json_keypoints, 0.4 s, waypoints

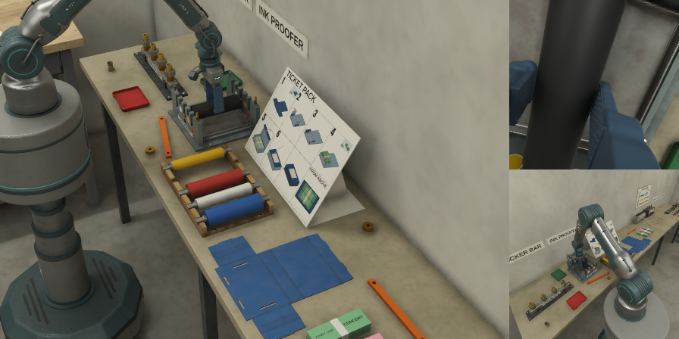R 588 -96 66, 0 0 -100, 3 100 0, 50. Base. Camera -192 -1928 1324, 36 70 -61, 89 -46 -1
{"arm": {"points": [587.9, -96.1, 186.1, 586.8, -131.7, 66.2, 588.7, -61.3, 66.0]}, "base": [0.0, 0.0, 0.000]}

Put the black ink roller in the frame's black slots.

{"arm": {"points": [588.0, -96.2, 185.7, 586.8, -139.3, 65.8, 589.0, -53.8, 65.6]}}
